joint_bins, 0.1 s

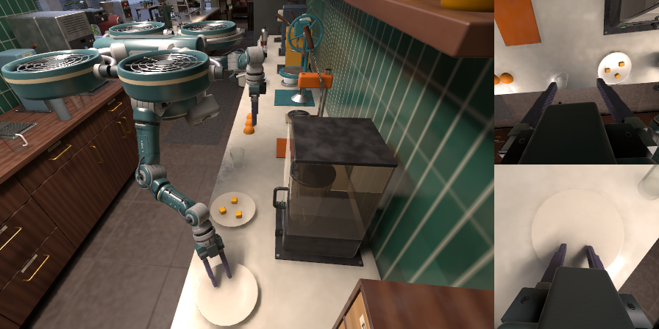R joints -7 27 25 77 12 -54 29, 280 -531 26, 33 -43 -84, -79 -62 0, 40. L joints 92 -1 -68 71 85 -111 71, 349 -20 340, 0 0 -100, 0 -100 0, 80. Torso joints 753. Camera 424 -892 798, -10 77 -63, 99 11 -3

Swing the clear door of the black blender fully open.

119 121 129 143 123 124 133 127 128 128 128 128 128 128 128 255 128
